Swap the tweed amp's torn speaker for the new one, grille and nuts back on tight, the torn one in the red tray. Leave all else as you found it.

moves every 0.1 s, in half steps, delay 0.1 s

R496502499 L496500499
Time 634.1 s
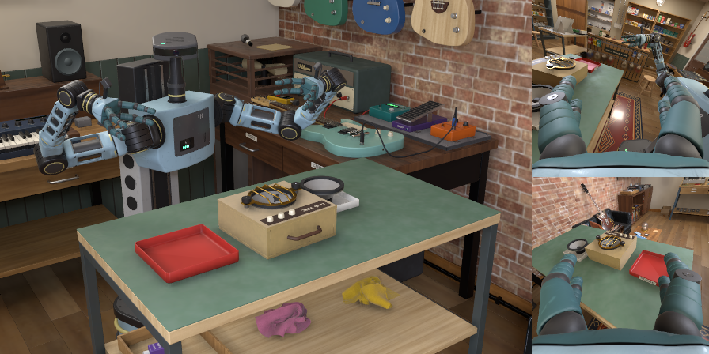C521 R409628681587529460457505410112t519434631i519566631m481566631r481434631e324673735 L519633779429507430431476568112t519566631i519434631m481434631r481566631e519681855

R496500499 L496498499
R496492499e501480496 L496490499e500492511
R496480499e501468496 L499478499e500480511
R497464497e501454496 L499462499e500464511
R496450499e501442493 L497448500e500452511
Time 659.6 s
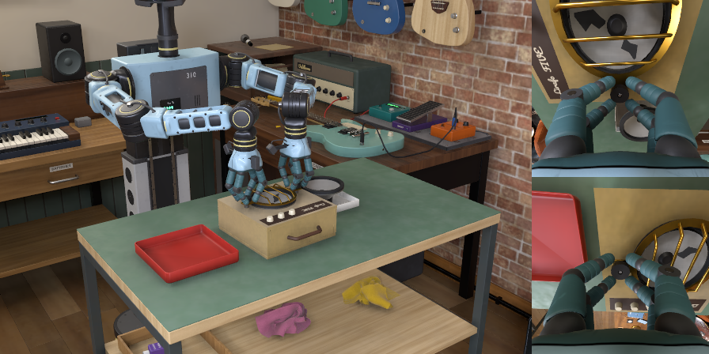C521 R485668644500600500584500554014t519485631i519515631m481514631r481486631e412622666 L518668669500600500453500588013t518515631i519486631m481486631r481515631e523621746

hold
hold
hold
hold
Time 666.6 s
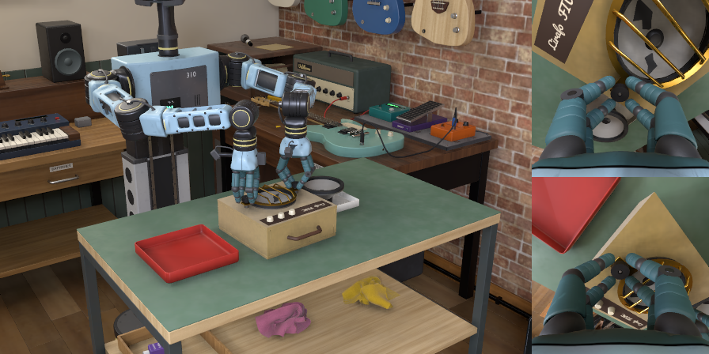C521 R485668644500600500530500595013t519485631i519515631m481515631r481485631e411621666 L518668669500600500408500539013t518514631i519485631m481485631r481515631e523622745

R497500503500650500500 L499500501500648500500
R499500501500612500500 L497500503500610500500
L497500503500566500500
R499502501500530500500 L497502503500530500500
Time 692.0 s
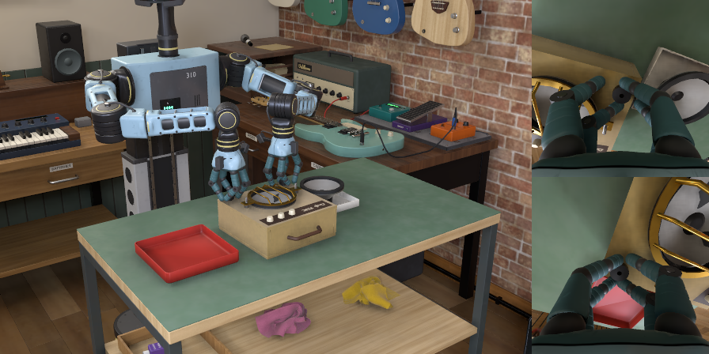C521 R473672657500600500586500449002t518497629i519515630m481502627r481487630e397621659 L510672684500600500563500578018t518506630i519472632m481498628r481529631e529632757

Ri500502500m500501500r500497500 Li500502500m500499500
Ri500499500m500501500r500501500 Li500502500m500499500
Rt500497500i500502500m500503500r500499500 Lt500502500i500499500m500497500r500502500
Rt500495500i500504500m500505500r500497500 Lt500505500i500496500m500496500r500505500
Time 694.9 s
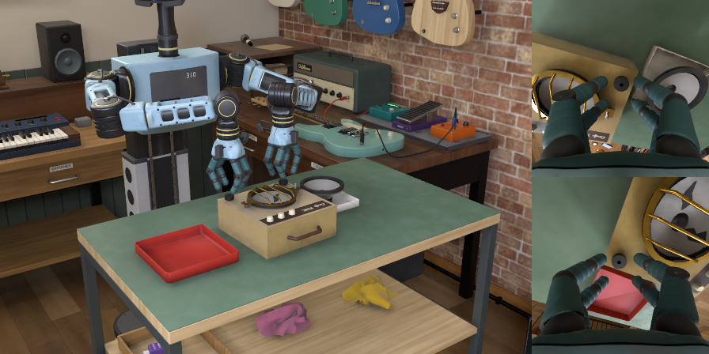C521 R473664657500600500586500449034t518475631i519525631m481525631r481475631e397618659 L510664684500600500563500578033t519525631i519476631m481475631r481525631e529629756

R504460443479538461500t500466500i500534500m500534500r500466500 L492470479500512500500t500533500i500467500m500467500r500533500e491462475
R509466406475550448500t500471500i500531500m500531500r500469500 L485472461500516500500e481456459
R515474374474556437500i500521499 L479480441500520500500i500484499e463464440
R516480355475558430500m500510499r500490499 L475490424499520499500
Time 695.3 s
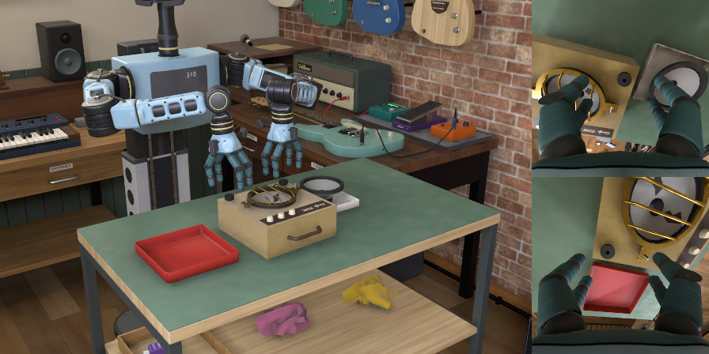C521 R475659650514598490576483437098t518441632i519556632m481556632r481444632e390617657 L509661681500600500566500575093t519556632i519447632m481447632r481554632e528625753

R519484347480556426500 L472496416499522499500
R519484347482554423500 L471500414499522499500
R519486347486552418500 L472500419499520499500m500499500
R517486351489548418500 L475500427499518499500
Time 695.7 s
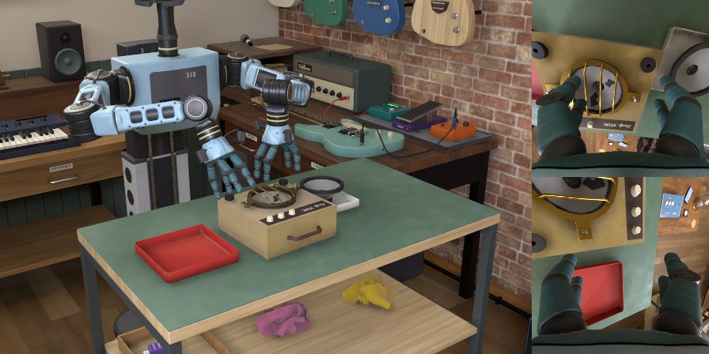C521 R478656627543586471543453423112t518434631i519566631m481566631r481434631e380620656 L505659669500600501574500567104t519560632i519440631m481441631r481559632e520621743

R515488368492540427500 L480502440497514500500
R513492394495530438500 L485502455497512500500
R508496430496518458500 L489502473
R505498463
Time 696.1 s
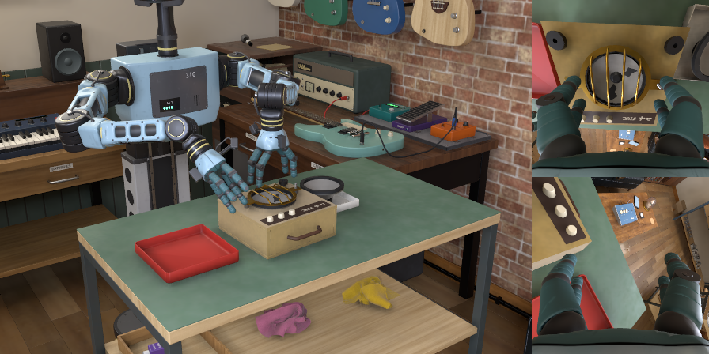C521 R482653604565561455500441419112t518434631i519566631m481566631r481434631e374627657 L502659658499600500580500560104t519560632i519440631m481440631r481559632e508617733

L499500499
hold
hold
hold
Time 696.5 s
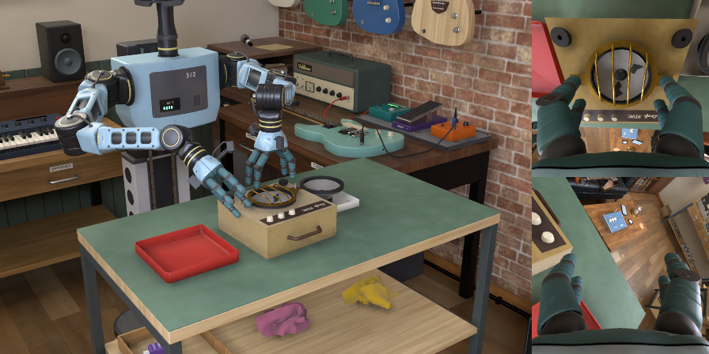C521 R482653601568556453494440420112t518434631i519566631m481566631r481434631e374628657 L501659657500600500581500559104t519560632i519440631m481440631r481559632e508617733

hold
hold
R502500504 L502502504
R503500506 L503502506
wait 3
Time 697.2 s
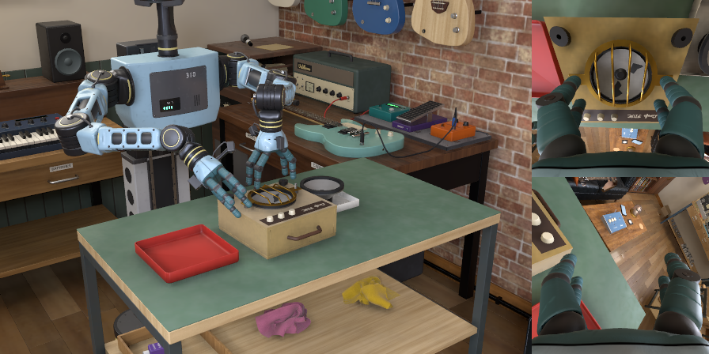C521 R482653601568556453494440420112t518434631i519566631m481566631r481434631e374628657 L502659657500600500581500559104t519560632i519440631m481440631r481559632e508617733

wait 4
Rt500498499i500501499m500502499r500498499
Rt500490496i500509496m500510496r500490496
Rt500480489i500519489m500519489r500480489
Rt500476484i500524484m500524484r500476484
Rt500481486i500520485m500520485r500480485
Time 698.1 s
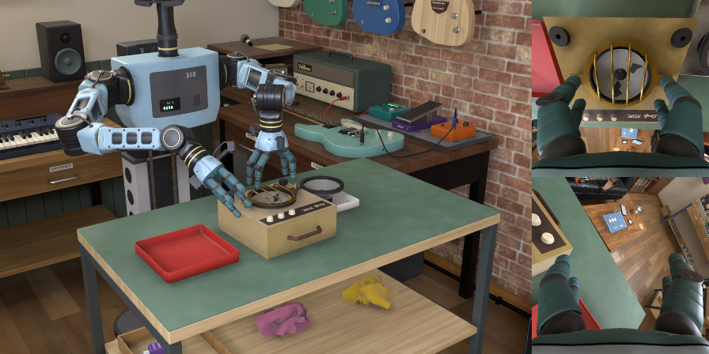C521 R482653601568556453494440420112t518424627i519574628m481574628r481426628e374628657 L502659657500600500581500559104t519560632i519440631m481440631r481559632e508617733

hold
Ri500506495
hold
hold
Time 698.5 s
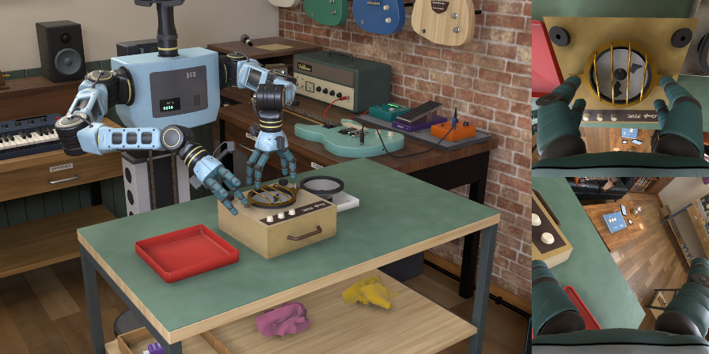C521 R482653601568556453494440420112t518405613i519592614m481593614r481406613e374628657 L502659657500600500581500559104t519560632i519440631m481440631r481559632e508617733

L500518506
L500534506
L502544504
L500546503
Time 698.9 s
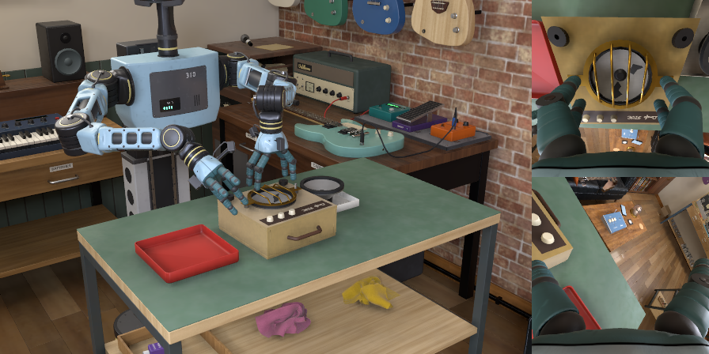C521 R482653601568556453494440420112t518405613i519594613m481593614r481406613e374628657 L502661657500600500581500559104t519560632i519440631m481440631r481559632e508618733

L500542503
L499536504
L499526504
hold
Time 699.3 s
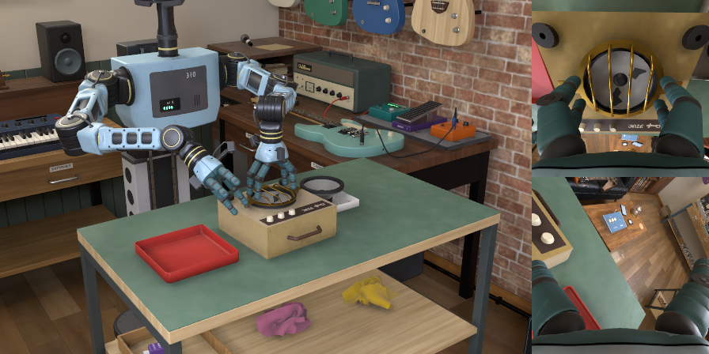C521 R482653601568556453494440420112t518405613i519594613m481593614r481406613e374628657 L502668657500600500581500559104t519560632i519440631m481440631r481559632e508621733

hold
hold
Rt500507505i500493505m500493505r500507505 L502498504t499495500i500505500m500506500r500495500
Rt500514509i500487509m500487509r500513509 L502492504t500489500i500512500m500512500r500489500
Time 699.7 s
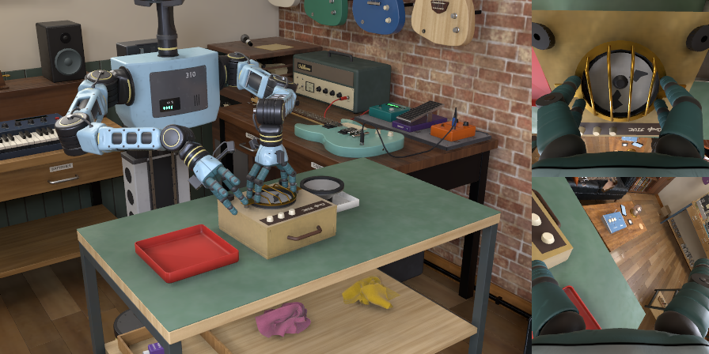C521 R482653601568556453494440420112t518406613i519594613m481593614r481406613e374628657 L502669657500600500581500559104t519560631i519440631m481440631r481559631e508621733

Ri500487508m500487508r500513508 L502490504t500489500r500489500
Rt500504502i500498501m500499500r500502501 Lt500489500i500511500m500511500r500489500
Rt500501501i500495503m500495502r500505503 Lt500489500i500511500m500511500r500489500
Rt500504503m500497502r500504503 Lt500501500i500501500m500501500r500499500
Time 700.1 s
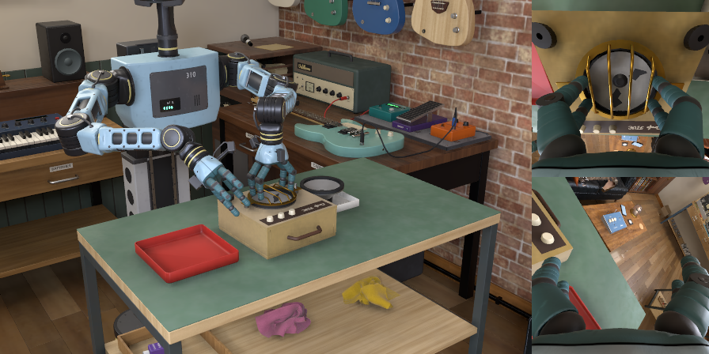C521 R483653601568556453494440420112t518418621i519583621m481583621r481417620e374628657 L502668657500600500581500559081t519548631i519451631m481451631r481549631e508621733

Rt500503501i500496502m500497502r500504502 L500494503t500498500i500507500m500507500r500494500
Rt500505503i500493504m500494504r500507504 L500488503t500493501i500514501m500514501r500488501
Rt500501501i500498501m500499501r500502501 L499474504t500490500i500516500m500517500r500484500
R496500504501502501500 L499460504t500490500m500515500
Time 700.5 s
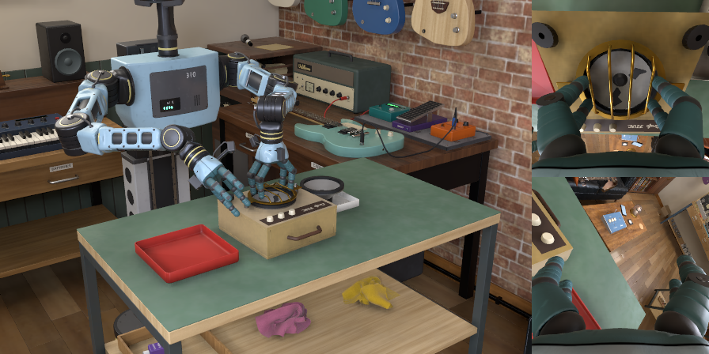C521 R483653601568556453494440420112t518422624i519577624m481578624r481423624e374628657 L502667657500600500581500559079t519548631i519453631m481453631r481548631e508621733

R478502509509502508500 L503440503499500499500
R454502517519504518500 L513426501491502497500
R420502526529506530500 L544426497474506492500m500515500
R392502535541510541500 L580436491454512487500
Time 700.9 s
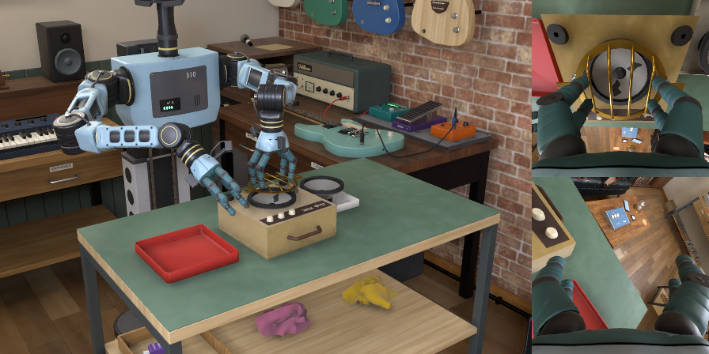C521 R479654602565561455495444417112t518422624i519578624m481578624r481423624e373627657 L503658656500600498581501559079t519548631i519453631m481453631r481548631e508617733

R374502543547512550500 L614452487439516480500
R365502546551514554500 L631464484429518476500
R361502545551516557500 L638472482426518474500
R364504545551516557500 L638476479423518471500
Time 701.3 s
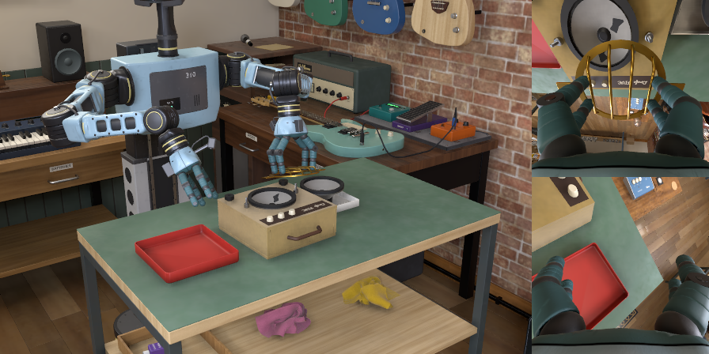C521 R460654608545584468501464407112t518422624i519578624m481578624r481422624e367622657 L519650653508594468586510551079t519548631i519453631m481453631r481548631e521617743

R384510544550516558500 L638476479424518469500
R412516543547516558500 L635478479426516468500
R459520538541514553500 L621482483434512471500
R497524533532512544500 L600486487444510475500
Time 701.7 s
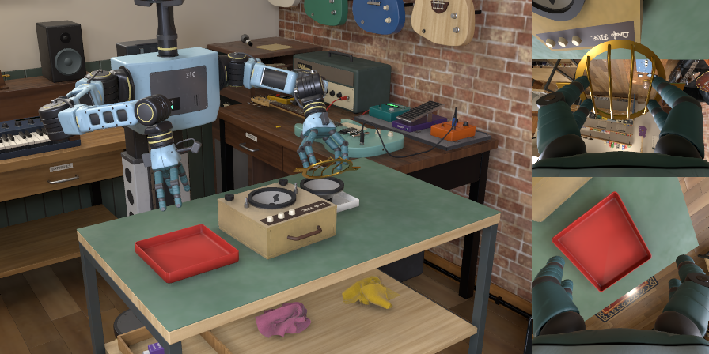C521 R442657615513599491499491400112t518422624i519578624m481578624r481422624e368618656 L542646648517570431592513537079t519548631i519453631m481453631r481548631e533624761

R513518524521508531500 L566492491461506483500
L535496498
hold
L501498501
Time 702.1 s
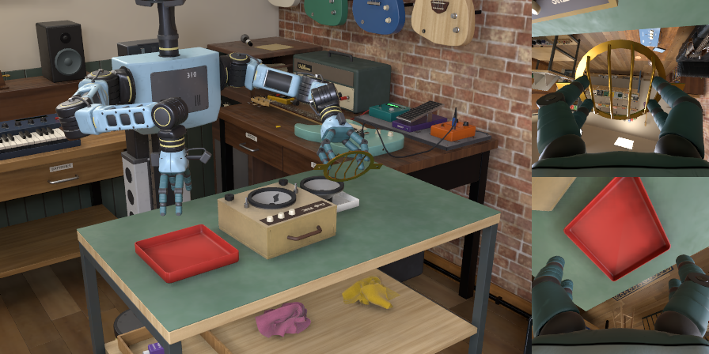C521 R443659618500600500496500400112t518422624i519578624m481578624r481422624e376617656 L551645646520557420594512532079t519548631i519453631m481453631r481548631e535627766

hold
hold
hold
hold
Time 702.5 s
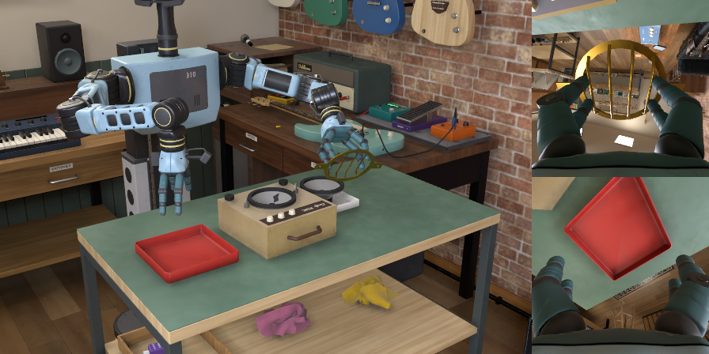C521 R443659618500600500496500400112t518422624i519578624m481578624r481422624e377617656 L551644646520556420594512532079t519548631i519453631m481453631r481548631e535627766

hold
L496500502
hold
R499502501
hold
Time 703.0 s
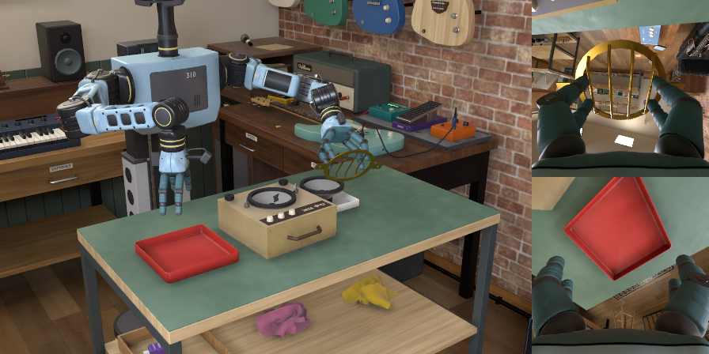C521 R443659618500600500496500400112t518422624i519578624m481578624r481422624e377617656 L551644646520556420594512532079t519548631i519453631m481453631r481548631e535627766

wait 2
B500501501
R497500503 B499509509
B496523522
B493538538
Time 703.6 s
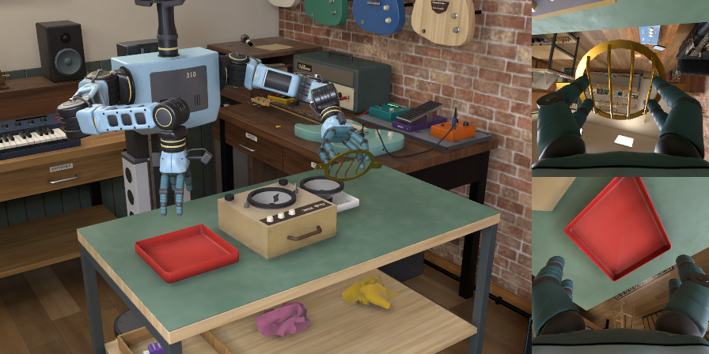C521 R446660618500600500498500400112t518422624i519578624m481578624r481422624e383617657 L553644648522556420594511534079t519548631i519453631m481453631r481548631e538627772

B490550549
B488556556
B488556554
B490548548
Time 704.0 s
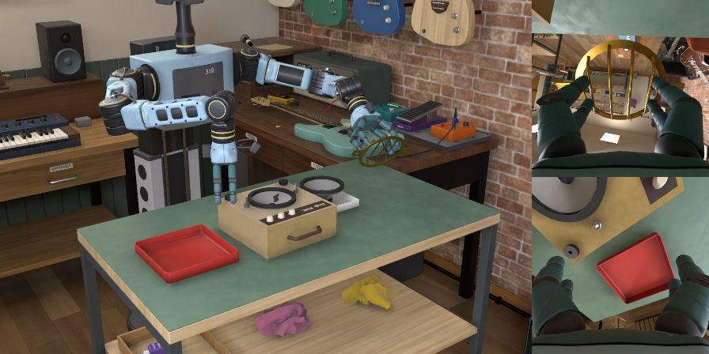C521 R478659638500600500509500400112t518422624i519578624m481578624r481422624e407617666 L580645680531556423589512544079t519548631i519453631m481453631r481548631e548627797

B494535535
B497519520
hold
hold
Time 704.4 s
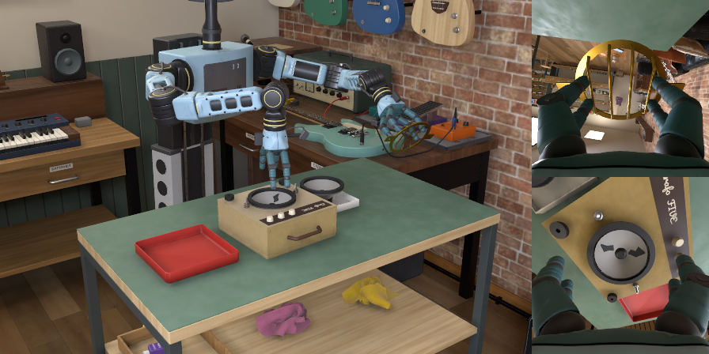C521 R503659658499600499519499402112t518422624i519578624m481578624r481422624e425617678 L602645711538556426584513553079t519548631i519453631m481453631r481548631e556627822

hold
hold
hold
hold
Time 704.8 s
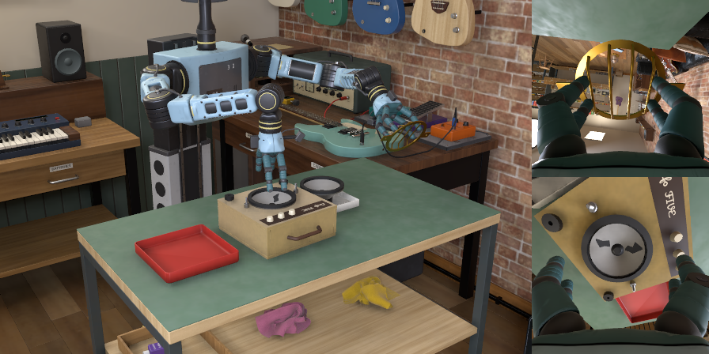C521 R502660655500600500520500402112t518422624i519578624m481578624r481422624e426617676 L600645708539556427583512554079t519548631i519453631m481453631r481548631e555627822

hold
hold
hold
hold
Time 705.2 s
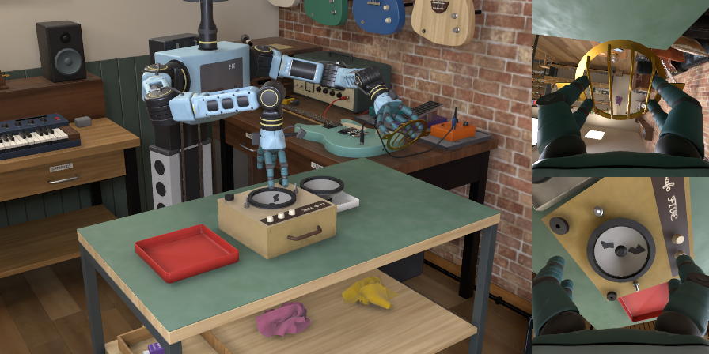C521 R502658657500600499520500402112t518422624i519578624m481578624r481422624e426617677 L600644710539556427584512554079t519548631i519453631m481453631r481548631e556627823

hold
hold
hold
R494504503
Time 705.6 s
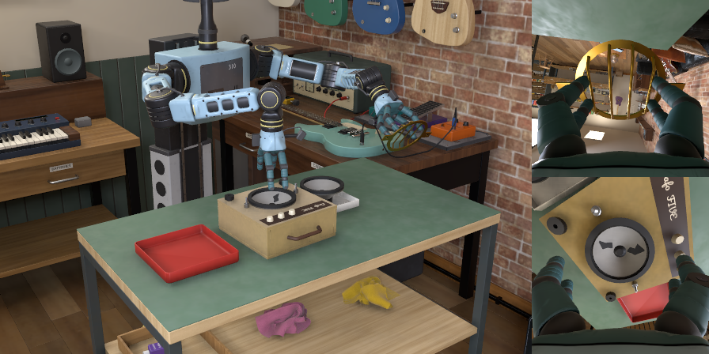C521 R502659656500600500520500402112t518422624i519578624m481578624r481422624e426617677 L600644709539556427584512553079t519548631i519453631m481453631r481548631e556627822

R494516500 L494500500
R494528500
R494528500
R496520502
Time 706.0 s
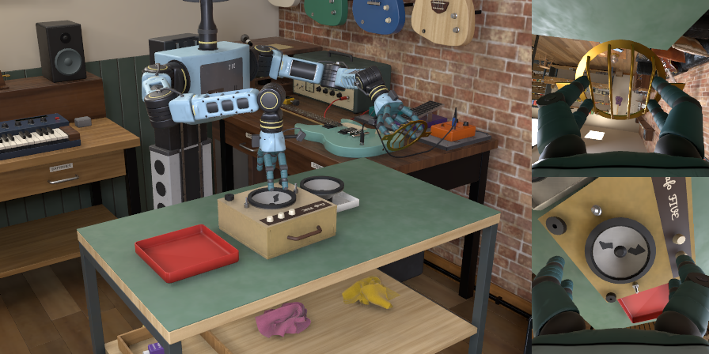C521 R502660656500600500520500402112t518422624i519578624m481578624r481422624e426617677 L600644710539556427584512553079t519548631i519453631m481453631r481548631e556627822

hold
hold
hold
hold
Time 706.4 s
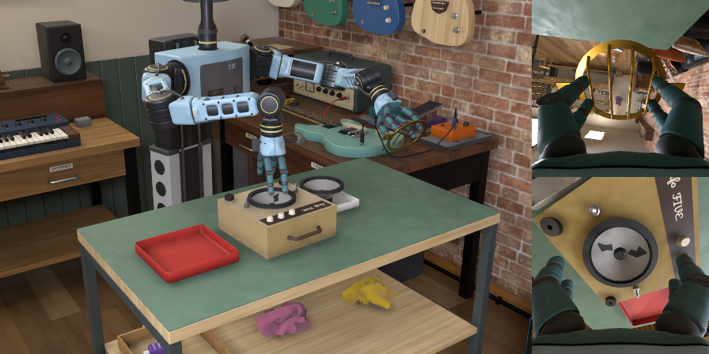C521 R502663657500600500520500402112t518422624i519578624m481578624r481422624e425618677 L600644710539556427584512554079t519548631i519453631m481453631r481548631e556627823

hold
R494502500
R492502500
hold
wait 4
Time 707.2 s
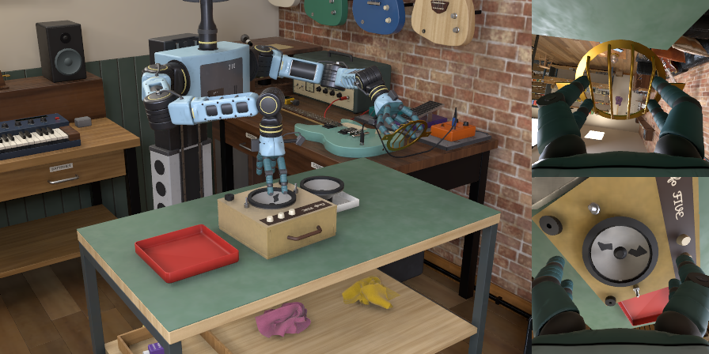C521 R502663656500600500520500402112t518422624i519578624m481578624r481422624e425618677 L600644710539556427584512553079t519548631i519453631m481453631r481548631e556627823

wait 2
R496520502
R497540500
R497556500
R497560500
R496554502
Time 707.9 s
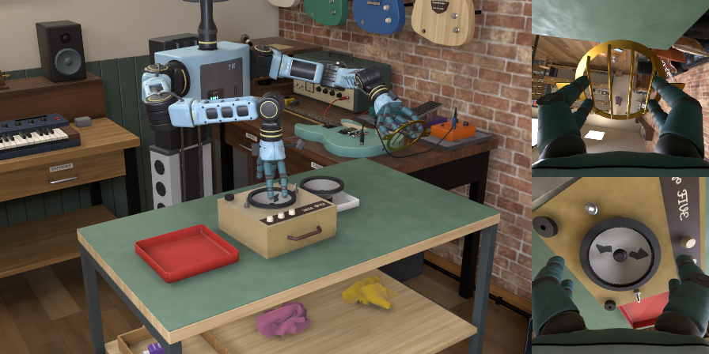C521 R502667656500600500520500402112t518422624i519578624m481578624r481422624e425620677 L600644710539556427584512553079t519548631i519453631m481453631r481548631e556627823

R496544502
R496530502
hold
hold
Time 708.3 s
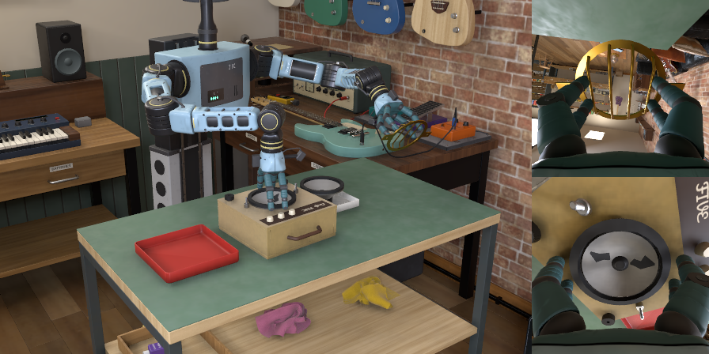C521 R502674656500600500520500402112t518422624i519578624m481578624r481422624e425623677 L600644710539556427584512553079t519548631i519453631m481453631r481548631e556627823

hold
Rt500508505i500495504m500492505r500505504
Rt500514507i500489507m500486507r500511507
Rt500515507i500488507m500486507r500512507
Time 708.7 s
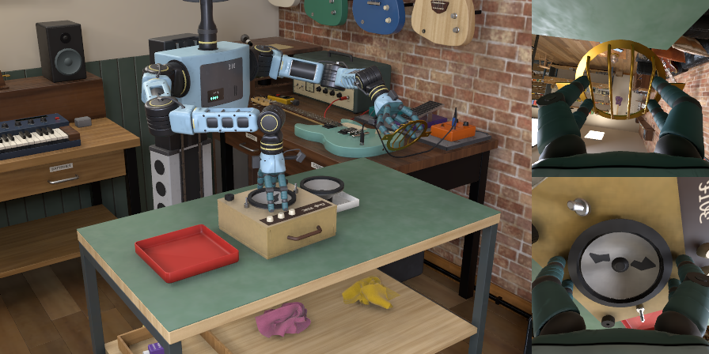C521 R502674656500600500520500402112t518424626i519577625m481577625r481423625e425623677 L600644710539556427584512553079t519548631i519453631m481453631r481548631e556627822

R494508500500502500500t500514504i500486505m500487505r500514505
Rt500507502i500486503m500501500r500515503
Rt500497499i500499501m500501500
Rt500501501i500493503m500492503r500507503
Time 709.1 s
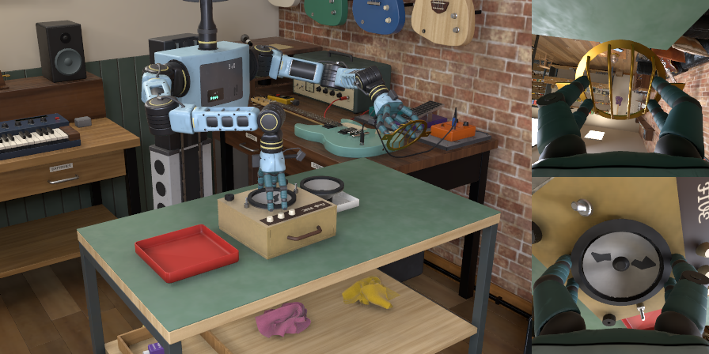C521 R502674657500600500520500402112t518431628i519571627m481573627r481431628e425623677 L600644710539556427584512553079t519548631i519453631m481453631r481548631e556627822

Rt500508504i500483507m500481507r500514506
Rt500514505i500474508m500474508r500524508
R494508500i500476507m500476507
R494504500
R494494500m500478506
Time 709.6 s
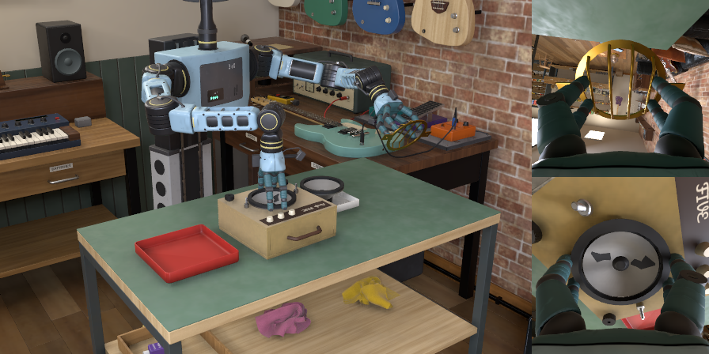C521 R502673657500600500519500402112t518431629i519570629m481570629r481431629e425622677 L600644710539556427584512553079t519548631i519453631m481453631r481548631e556627822

R494482500
R494464500
R496442502
R494418503
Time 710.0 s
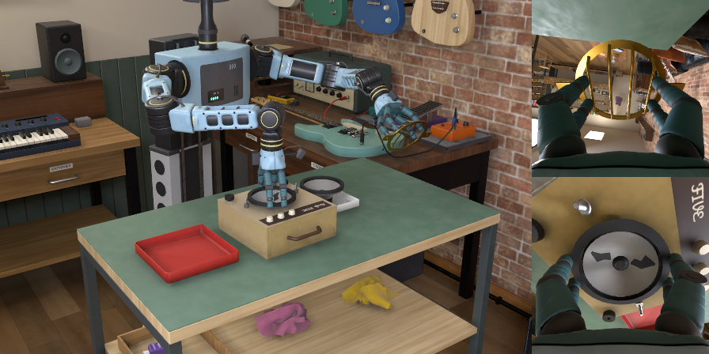C521 R502671656500600500519500402112t518431629i519569629m481570629r481432629e425622677 L600645709539556427584512554079t519548631i519453631m481453631r481548631e556627822

R493400502
R481388491500502500500
R461392477500508500500
R429418452500514500500
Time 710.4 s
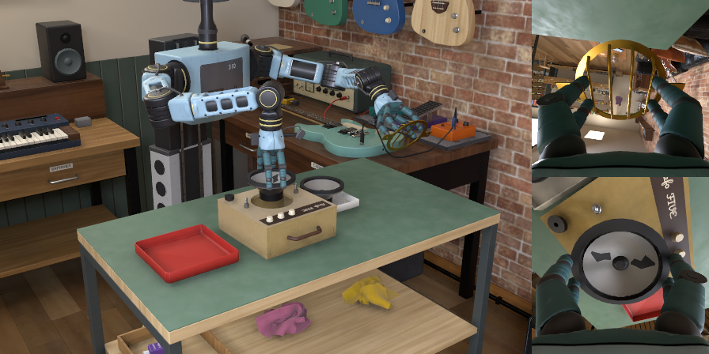C521 R501656656500600500519500402112t518431629i519569629m481570629r481432629e425617677 L600644710539556427584512554079t519548631i519453631m481453631r481548631e556627823

R401452433500522500500
R379478418500526500500
R369492412500528500500
R367498410500528500500
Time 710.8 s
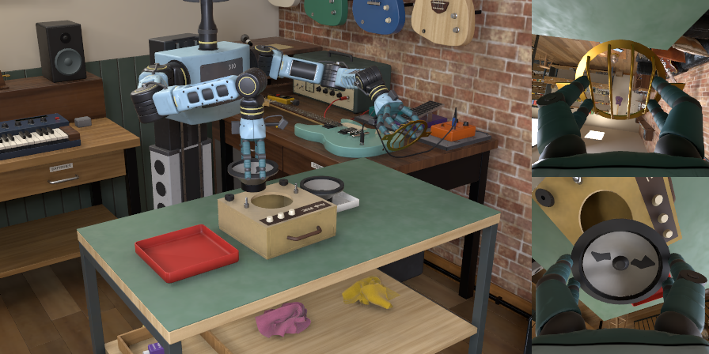C521 R485648644500600500506500400112t518431629i519569629m481570629r481432629e414613675 L600644709539556427584512553079t519548631i519453631m481453631r481548631e556627823

R367500410500528500500
R367500410500528500500
R367502410500530500500
R369512412500530500500
